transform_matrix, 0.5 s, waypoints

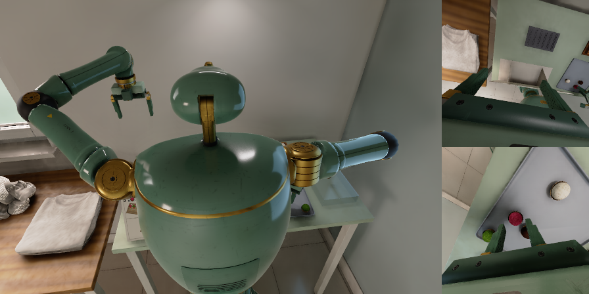R 248 -315 62, -1 0 -100, 66 75 -1, 42. L 425 277 433, 0 0 -100, 0 -100 0, 110. Base. Camera -433 5 891, 79 -5 -61, -9 -100 -3
right matrix: -0.750 0.661 -0.010 0.248 0.661 0.750 -0.004 -0.315 0.005 -0.010 -1.000 0.062; gripper: 0.042
left matrix: 1.000 0.001 0.004 0.425 0.001 -1.000 -0.002 0.277 0.004 0.002 -1.000 0.433; gripper: 0.110
base: 0.000 0.000 0.000

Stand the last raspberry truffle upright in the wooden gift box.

right matrix: -0.750 0.661 -0.010 0.248 0.661 0.750 -0.004 -0.315 0.005 -0.010 -1.000 0.034
